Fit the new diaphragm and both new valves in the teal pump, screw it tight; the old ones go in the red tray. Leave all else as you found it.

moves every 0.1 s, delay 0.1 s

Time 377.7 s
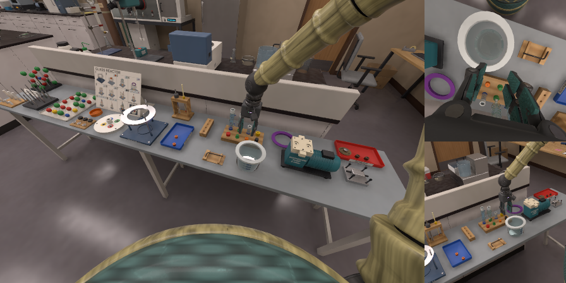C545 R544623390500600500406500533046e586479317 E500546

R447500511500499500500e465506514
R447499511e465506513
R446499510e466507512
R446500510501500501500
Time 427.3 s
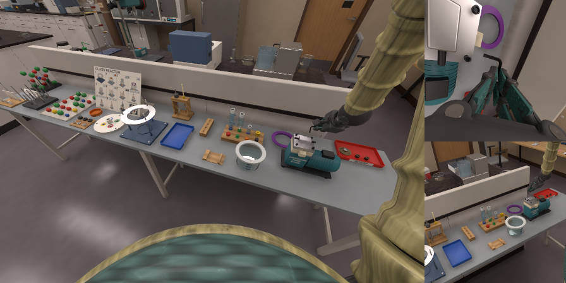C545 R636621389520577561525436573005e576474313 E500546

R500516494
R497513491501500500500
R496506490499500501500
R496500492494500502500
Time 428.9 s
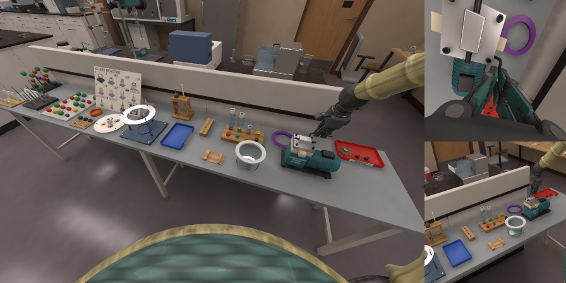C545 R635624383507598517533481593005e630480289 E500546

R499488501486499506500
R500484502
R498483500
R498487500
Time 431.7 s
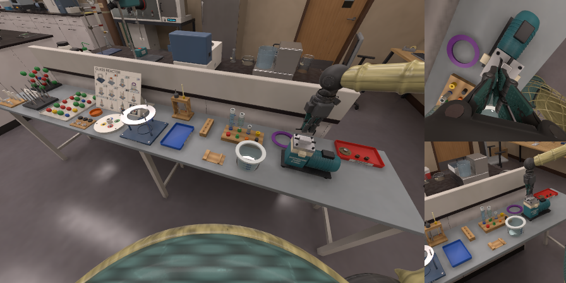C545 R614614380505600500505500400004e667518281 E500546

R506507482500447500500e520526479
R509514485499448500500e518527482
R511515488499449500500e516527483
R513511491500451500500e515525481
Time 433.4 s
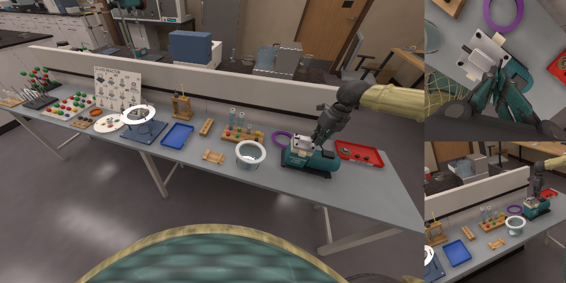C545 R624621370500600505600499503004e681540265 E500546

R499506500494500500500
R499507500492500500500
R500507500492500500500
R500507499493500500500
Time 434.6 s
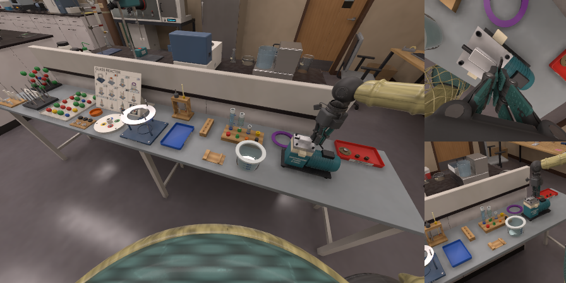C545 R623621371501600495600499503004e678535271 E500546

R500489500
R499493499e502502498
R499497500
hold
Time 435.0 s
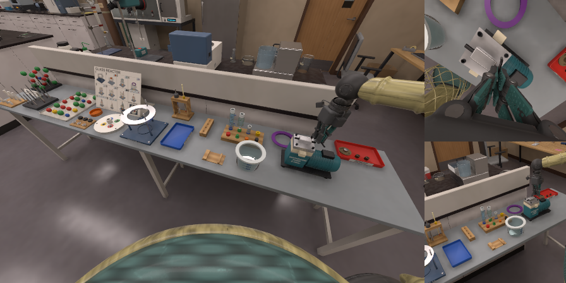C545 R624618370500600496600500503004e679536269 E500546

R500499500
hold
hold
hold
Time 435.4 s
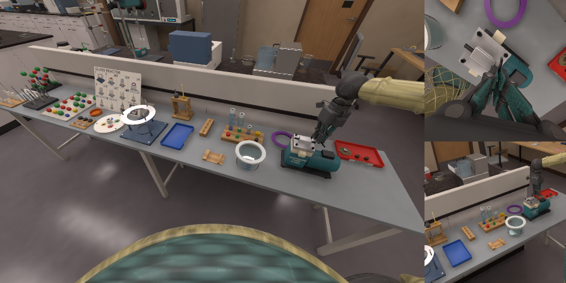C545 R624618370500600496600500503004e679536269 E500546

R499500500
hold
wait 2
R504499502501498502500
R509500505501497505500
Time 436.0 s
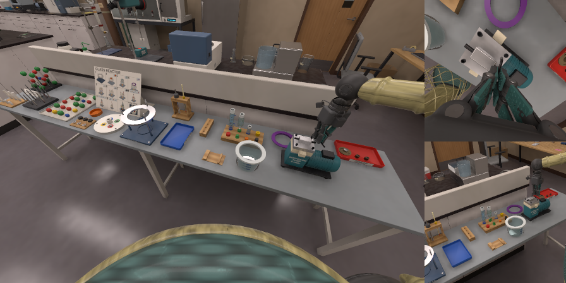C545 R624618370500600496600500503004e679536269 E500546

R508501504501498504500
hold
R499500501
R498499500
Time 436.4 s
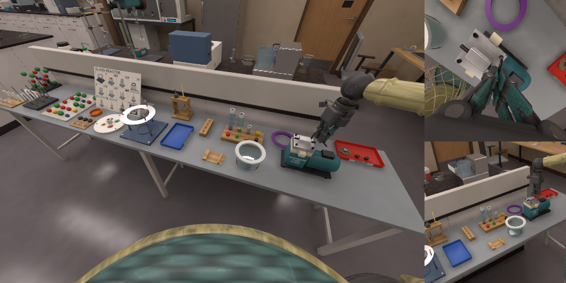C545 R626619372495600497600505506004e680539267 E500546

hold
hold
R500502500
R500504500499501501500
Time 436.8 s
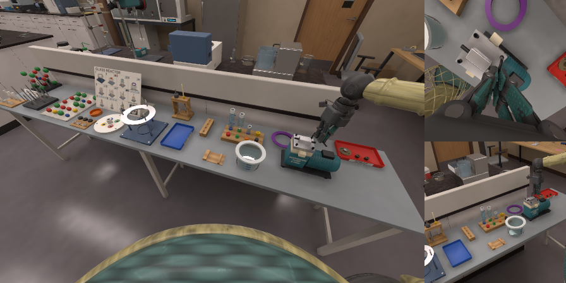C545 R626619372496600497600504506004e680539267 E500546

R499503499500502500500
R498502498500503500500
R498502499499503500500
R498503500499504500500
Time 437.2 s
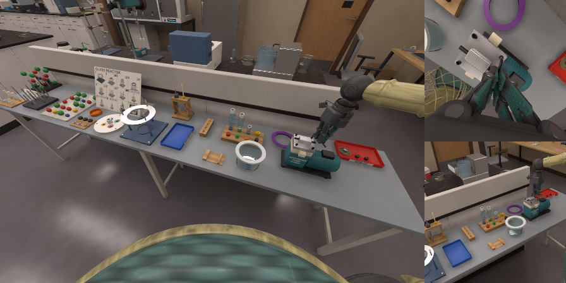C545 R626620372495600498600505502004e681539267 E500546

hold
hold
hold
R499501500499502501500
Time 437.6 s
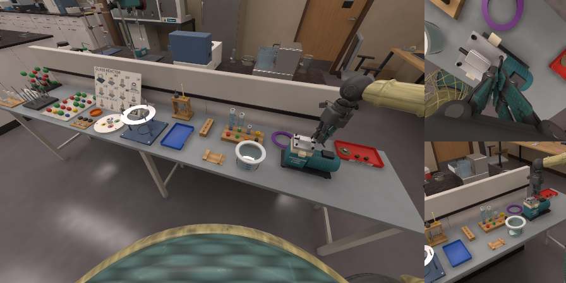C545 R626620372496600498600504499004e681539267 E500546

R498499500499505500500
R497499500499509500500
R495499500499513500500
R496501500500511500500
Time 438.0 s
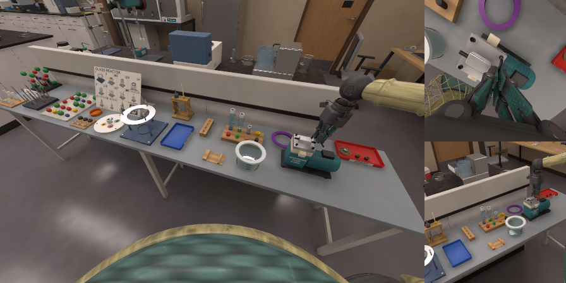C545 R625619372495600498599505489004e680538267 E500546

R497502500500506500500
R498502499500503500500
R498502499500503500500
R498503499499504500500
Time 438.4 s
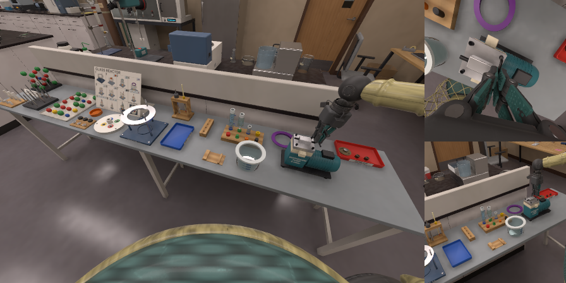C545 R624620372495600499598505480004e680537267 E500546

R498503500499504500500
R499503500499503500500
Re500504502
hold
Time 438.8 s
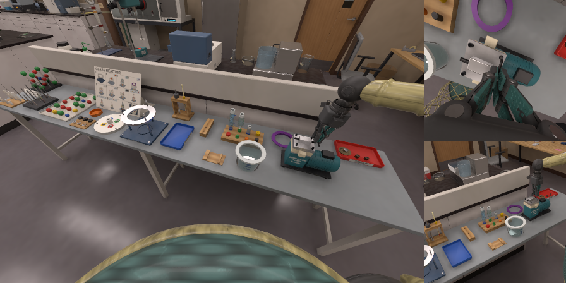C545 R624620372495600500597505475004e680537268 E500546

R500503500
hold
R499501500499501500500
R499499500499504501500
R497499501499509501500
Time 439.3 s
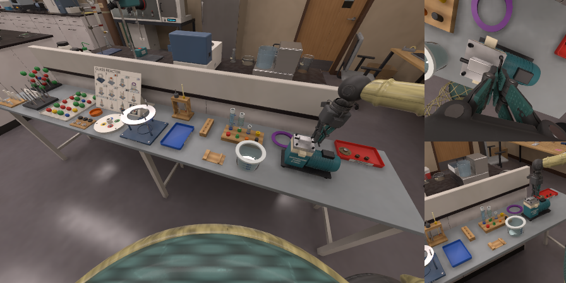C545 R624619372495600499596505474004e680537268 E500546

R495499501500513500500
R496501501500510499500
R497502501500506500500
R498502500500504500500
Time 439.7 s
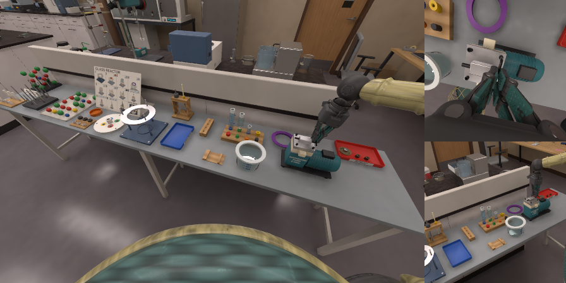C545 R622619373495600500592505460004e679536268 E500546

R498502499500503500500
R498503499499503500500
R499503500499504501500
R499503500
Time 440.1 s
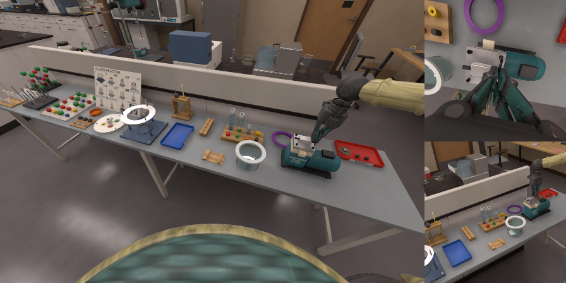C545 R622619373495600501589505455004e679535268 E500546

hold
hold
R499501500498502500500
R499499501498504500500
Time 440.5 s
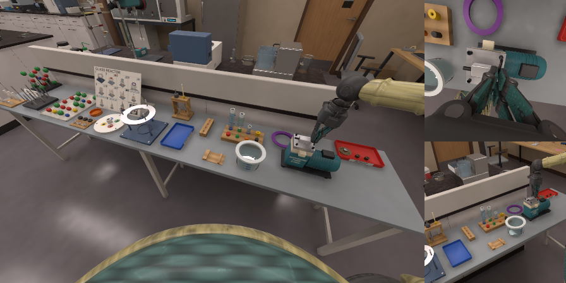C545 R622619373495600501588505453004e679535268 E500546

R497499502499509500500
R496499502500513500500
R497500502500511500500
R498501501500506500500
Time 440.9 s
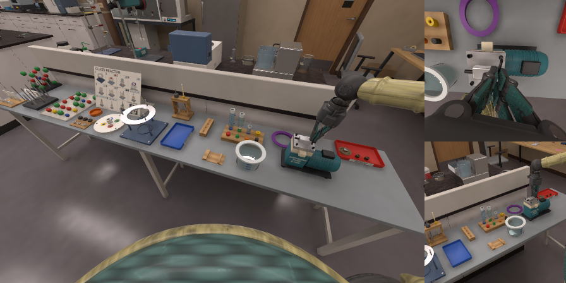C545 R620619374495600500580505441004e678533270 E500546

R498502500500503500500
R498502500500503500500
R498502500500504500500e501503501
R499503501500504500500
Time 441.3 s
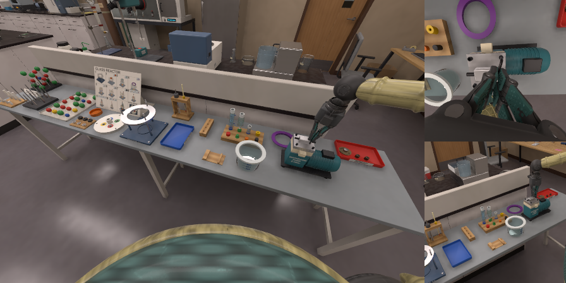C545 R620619374495600501577505436004e678533270 E500546

R499503501499503501500
hold
R500503500
hold
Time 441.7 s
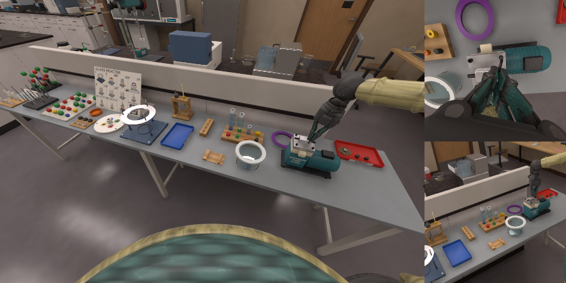C545 R620619374495600502574505433004e678533271 E500546

hold
R500501500499501500500
R499499501499504500500
R498499502500509500500
R497500503500512500500
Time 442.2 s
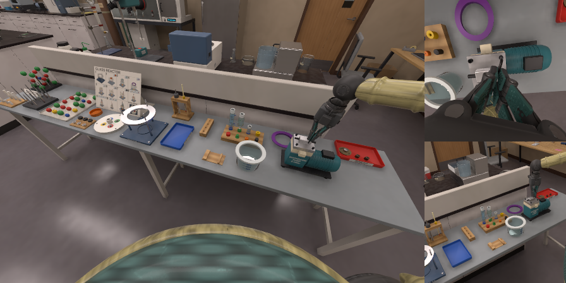C545 R619619374495600501572505431004e677533271 E500546

R497501502500510500500
R498502502500507500500
R499502500500504500500
R498501500500503500500
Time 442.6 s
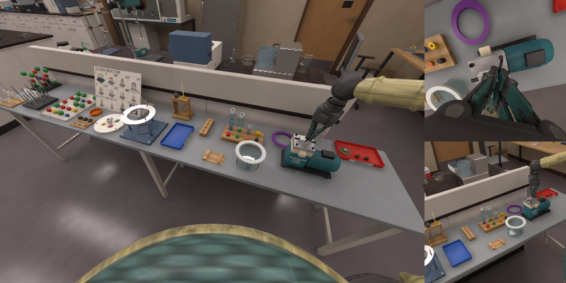C545 R619620375495600502561505421004e676531272 E500546

R498501500500504500500
R499501501500504500500
R499501501500503500500
hold
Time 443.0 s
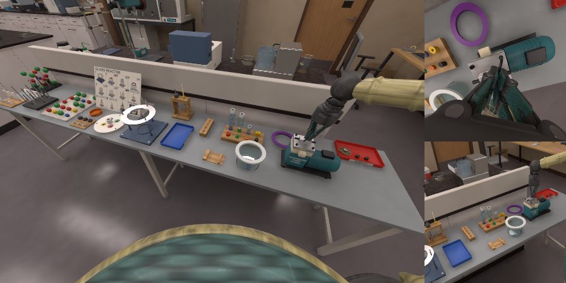C545 R618620376495600503557505418004e676530272 E500546

hold
R500500499500497500500
R501499499500495500500
R501498500
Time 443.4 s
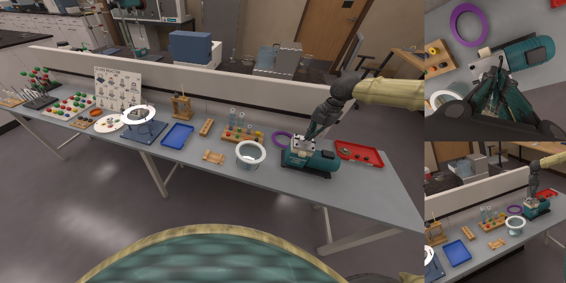C545 R618620376495600503557505418004e676530272 E500546

R502498501
hold
hold
R500500500
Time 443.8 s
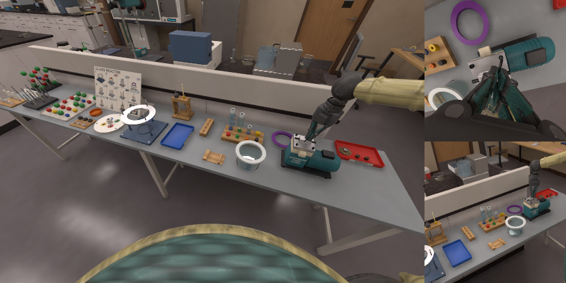C545 R619620376494600502560505420004e676531272 E500546

R499501501500504499500
R496501506500521499500e495493507
R494501512500541499500e489486514
R495501516500550499500e486481516
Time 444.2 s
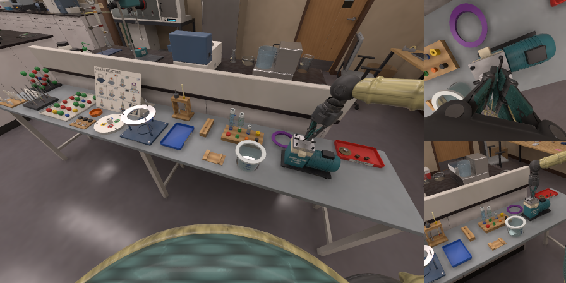C545 R618620377495600503549505413004e675529273 E500546

R498501518500552500500e484480517
R502501517501553500500e483479516
R506501517501553499500e483479515
R510501516501555499500e483480514
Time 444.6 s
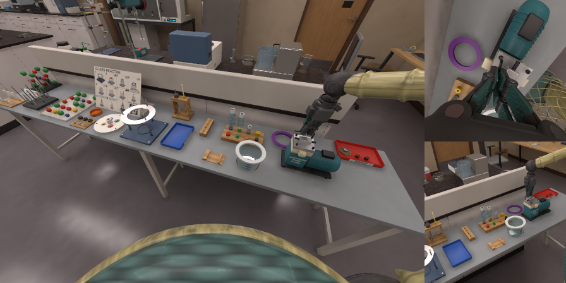C545 R617620384498600504475504403004e668520281 E500546

R513502514500556499500e482480514
R516502511500556498500e482480512
R518502507500557498500e482480510
R519501503500557498500e483480507
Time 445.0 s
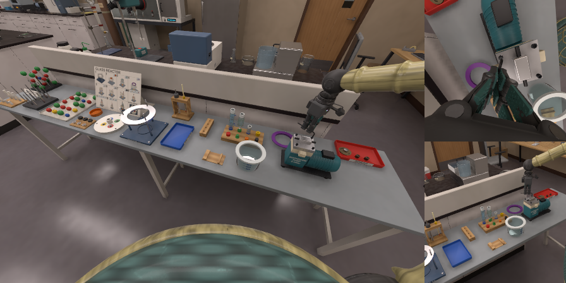C545 R621620390502600504412503453004e661512286 E500546

R520501499500557499500e483480506
R519501495500557499500e483480504
R518501491499557498500e483479503
R516501487499557498500e482479502
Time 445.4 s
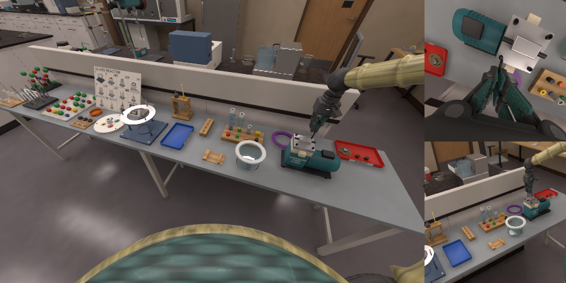C545 R629620391504600501407503536004e655505288 E500546

R513501485499556499500e480477501
R509501482499556499500e478476501
R506501480499556498500e476475501
R501501480499557498500e473474502
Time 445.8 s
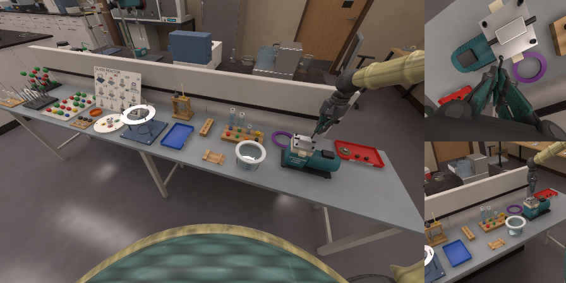C545 R635620385503600497465504594004e647495288 E500546

R497501480499556499500e470474505
R494501481499556500500e466474507
R490501483498556500500e462475509
R486501486498556499500e459477512
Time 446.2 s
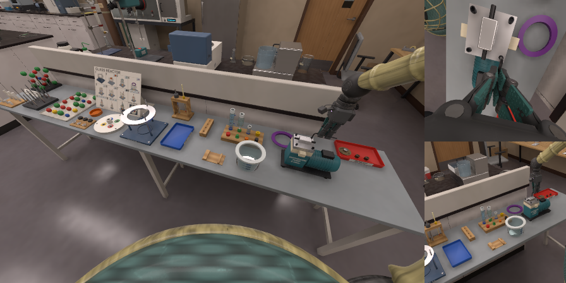C545 R635621377499600496548504588004e636484288 E500546

R484501489498556499500e456478514
R483501492499553500500e457482515
R484501496499547500500e461486515
R485501499499543500500e459489517
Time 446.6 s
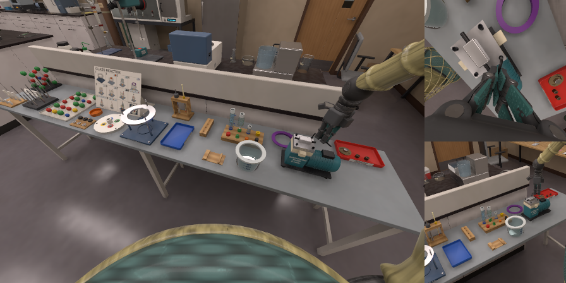C545 R629620372496600497597504524004e618475293 E500546

R489501500499533501500e458492519
R492501501499522501518e461495519
R496501501499512500500e474498513
Re488500507
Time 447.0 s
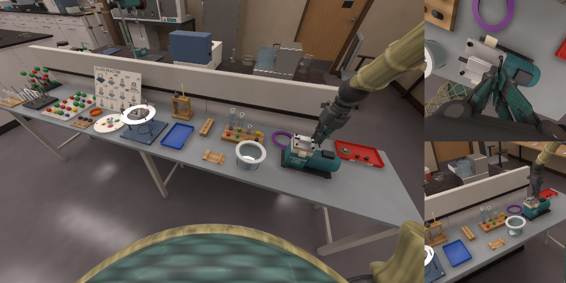C545 R624621372494600500596505474004e601471300 E500546

hold
R500498500
R499495500
R499491499500499500500e491496498
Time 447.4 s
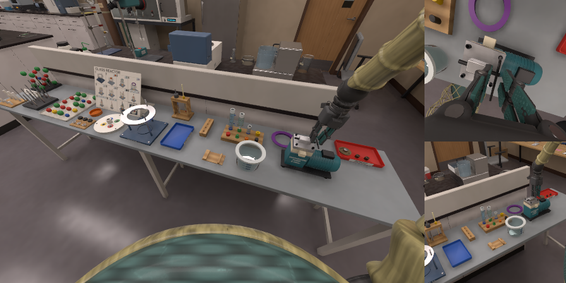C545 R623621372495600499595505470024e598471301 E500546

R499490498500490498500e478494501
R498491498501478495500e469493504
R498494499502467496500e481495501
R499497500501459498500e508498493
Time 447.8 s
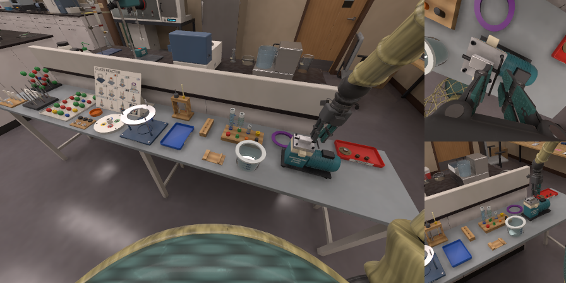C545 R623617372498600499599502486024e590468301 E500546

R501500500500454500500
R502501500500449500500e541503483
R500500500500444500500
R498499500500442500500e547508480
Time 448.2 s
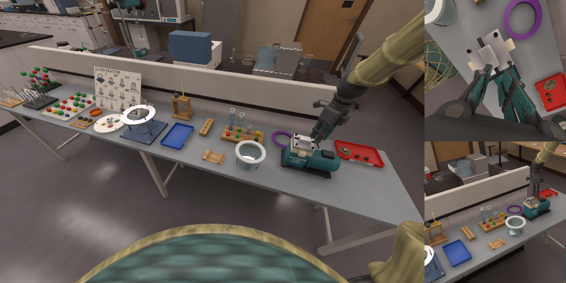C545 R623617372500600500586500551024e598468297 E500546

R499499500500442500500
R500500500500442500500e548515480
R500501500499442500500
R499500500500442501500e548521481
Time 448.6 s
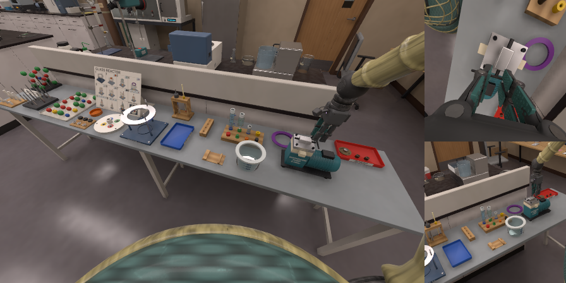C545 R623617372500600500515500599024e619472288 E500546

R499499500500442501500e548524481
R500500499500442500500
R500500500500442500500e541528484
R499500500500442500500
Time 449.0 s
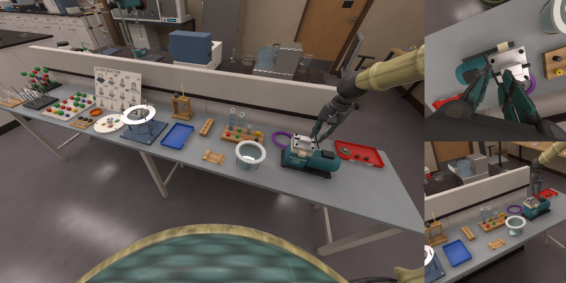C545 R623617372500600500434500575024e638482280 E500546

R499500500500442500500e538532487
R499500500500442500500
R499500500500442500500e531532490
R499500500500443500500
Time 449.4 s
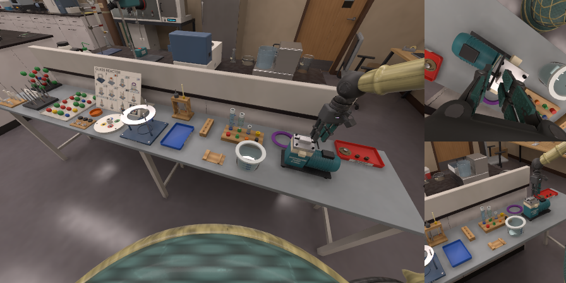C545 R623617372500600500400500497024e654495274 E500546

R499500499499444500500e523529493
R499499500499445500500
R499500500500447500500e518525495
R499500500500451500500
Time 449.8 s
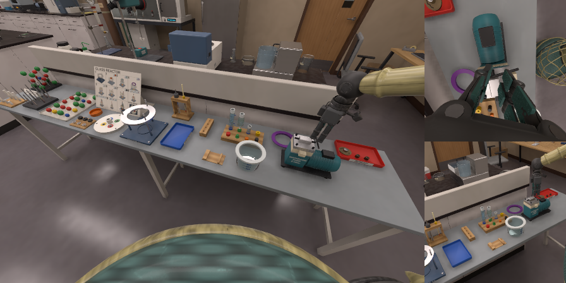C545 R623616372500600499436500423024e665507271 E500546

R500500499500456500500e513521496
R499499500500457500500e516527495
R499500500500453500500
R500500500500449501500e510519498
